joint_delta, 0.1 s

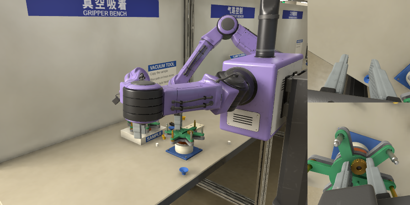R joints 134 -10 37 102 -20 -45 45, 422 9 126, 0 0 -100, 43 -90 0, 27. L joints 117 80 63 129 -53 -106 -76, 390 302 197, -1 0 -100, 39 -92 0, 37. Torso joints 833. Base. Camera -254 926 585, 64 -71 -29, -75 -67 -3

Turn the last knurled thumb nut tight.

R537451470501593525681515 L501501500500501499500500 B500500500
